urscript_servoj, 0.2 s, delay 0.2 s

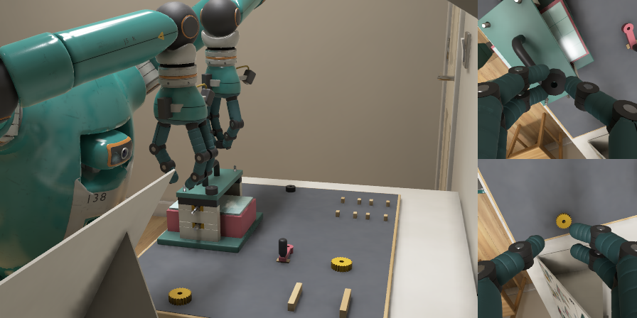R joints 115 72 -63 115 109 -100 78, 433 -172 1010, 0 0 -100, 100 -9 0, 24, tips 0 -21 146, 12 20 146, -12 20 147. L joints 148 55 -98 113 -56 77 54, 392 49 1015, -2 1 -100, 90 -44 -2, 13, tips 0 14 145, 12 -16 146, -12 -16 146. Torso joints 400. Base. Camera 898 -932 1285, -42 87 -27, 90 43 -2
servoj([2.0123, 1.2584, -1.1049, 2.0114, 1.9046, -1.7380, 1.3527]) # right
rq_move(206) # right
set_thumb([0.000, -0.021, 0.146]) # right
set_index([0.012, 0.020, 0.146]) # right
set_middle([-0.012, 0.020, 0.147]) # right
servoj([2.5914, 0.9679, -1.7115, 1.9776, -0.9768, 1.3490, 0.9483]) # left
rq_move(229) # left
set_thumb([0.000, 0.014, 0.145]) # left
set_index([0.012, -0.016, 0.146]) # left
set_middle([-0.012, -0.016, 0.146]) # left
set_torso([0.400])
set_base([0.000, 0.000, 0.0000])

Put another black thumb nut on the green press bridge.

servoj([2.0121, 1.2592, -1.1046, 2.0119, 1.9049, -1.7377, 1.3524]) # right
rq_move(205) # right
set_middle([-0.012, 0.021, 0.147]) # right
servoj([2.6681, 0.8666, -1.7439, 1.9758, -0.9077, 1.2767, 1.3043]) # left
rq_move(255) # left
set_thumb([0.000, -0.004, 0.136]) # left
set_index([0.012, -0.002, 0.141]) # left
set_middle([-0.012, -0.001, 0.140]) # left
set_base([0.000, 0.000, -0.0003])
